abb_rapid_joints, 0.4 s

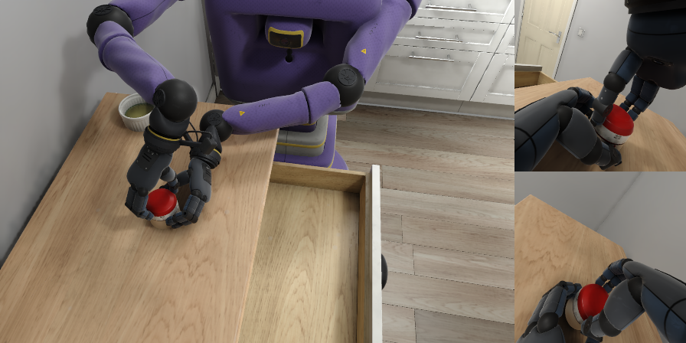R joints 100 24 -86 75 -128 89 -97, 683 -188 941, -1 0 -100, 84 -54 -1, 53, tips 16 4 106, 26 73 107, 7 73 107. L joints 77 -17 -84 52 -7 -60 157, 678 -179 904, 62 -67 -41, -75 -66 -4, 56, tips 17 -2 106, 26 -73 106, 7 -73 106. Torso joints 252. Camera 1070 81 1575, -60 -12 -79, -17 99 -2
T_ROB_R: MoveAbsJ [100.1,23.7,-86.4,74.8,-127.6,89.2,-97.3], vmax, fine, tool0;
T_ROB_R: g_MoveTo 53.4;
T_ROB_R: Set_thumb [15.6,3.9,105.8];
T_ROB_R: Set_index [26.3,72.9,106.6];
T_ROB_R: Set_middle [7.2,72.9,106.6];
T_ROB_L: MoveAbsJ [77.2,-16.8,-83.9,51.6,-7.2,-59.9,157.4], vmax, fine, tool0;
T_ROB_L: g_MoveTo 55.8;
T_ROB_L: Set_thumb [17.1,-1.9,105.9];
T_ROB_L: Set_index [26.3,-73.4,106.3];
T_ROB_L: Set_middle [7.2,-73.3,106.3];
Set_torso [252.1];

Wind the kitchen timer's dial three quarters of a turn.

T_ROB_R: MoveAbsJ [100.6,9.0,-86.4,52.0,-127.1,106.3,-73.1], vmax, fine, tool0;
T_ROB_R: g_MoveTo 38.4;
T_ROB_R: Set_thumb [17.8,24.0,104.8];
T_ROB_R: Set_index [26.3,59.6,104.6];
T_ROB_R: Set_middle [7.2,65.6,105.6];
T_ROB_L: MoveAbsJ [77.2,-16.8,-83.9,51.7,-7.3,-60.0,157.4], vmax, fine, tool0;
T_ROB_L: g_MoveTo 41.2;
T_ROB_L: Set_thumb [19.4,-19.0,105.8];
T_ROB_L: Set_index [26.3,-60.8,104.5];
T_ROB_L: Set_middle [7.2,-66.8,105.5];
